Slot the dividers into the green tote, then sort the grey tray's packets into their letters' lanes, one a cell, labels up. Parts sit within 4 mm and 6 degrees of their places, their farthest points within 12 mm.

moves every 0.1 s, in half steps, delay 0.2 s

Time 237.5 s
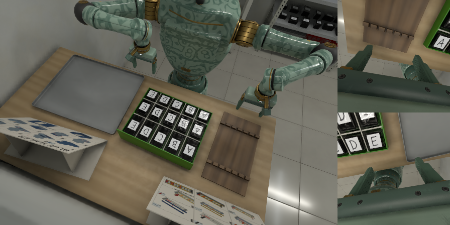C560 R476676408500600500407500536089e414629443 L593676351500600500407500536089e655627387

R487526435498454501464
R484530419498442501500
R482534411498436501500
R482536407498432501500
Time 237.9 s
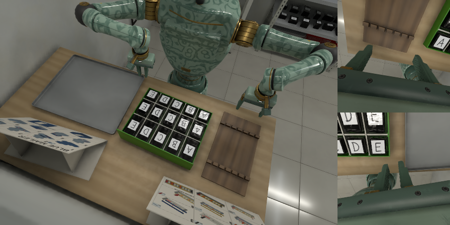C560 R473681394500600500400500504013e417630438 L593676351500600500407500536089e655627387

R481536405498432501500
R481536405498432501500
R481536405498432501500
R482536407498432501500
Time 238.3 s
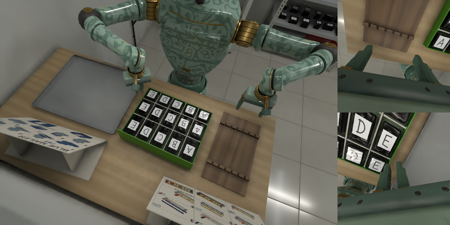C560 R469688377500600501407501462013e423631429 L593676351500600500407500536089e655627387

R482534407498432501500
R483532413498438501500
R484528425496446502500
R489520445496460502500
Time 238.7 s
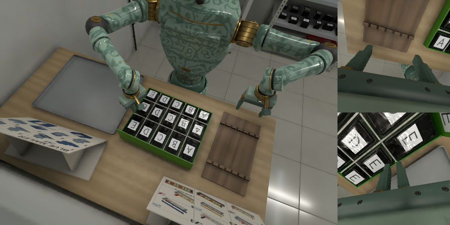C560 R465696357501600501436501423013e433633418 L593676351500600500407500536089e655627387

R493512468498474501500
R497506484
hold
hold
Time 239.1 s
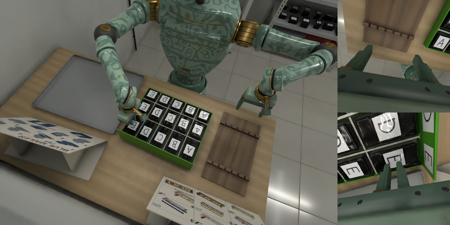C560 R463700347500600501458501409013e439636414 L593676351500600500407500537089e655627387

hold
R501506502
R503514501
R504522503
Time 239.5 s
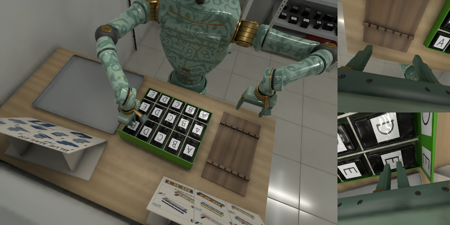C560 R463701347500600500458500409013e439636414 L593676351500600500407500536089e655627387

R504524503
R503520501
R500512500
hold
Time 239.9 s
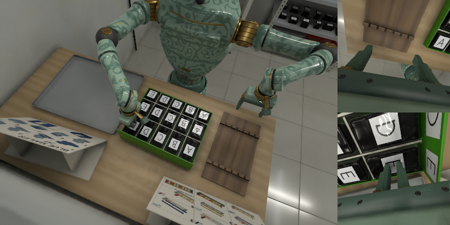C560 R464705347500600500458500409013e440639413 L593676351500600500407500536089e655627387

hold
R498504501
R497504499
R495504498
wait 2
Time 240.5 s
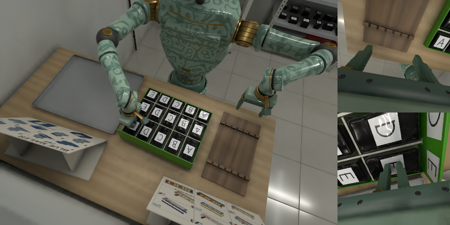C560 R464705347500600500458500409013e440639413 L593676351500600500407500536089e655627387

hold
R497496499
R498486501
R501468506500506500500
R505452520500514500540
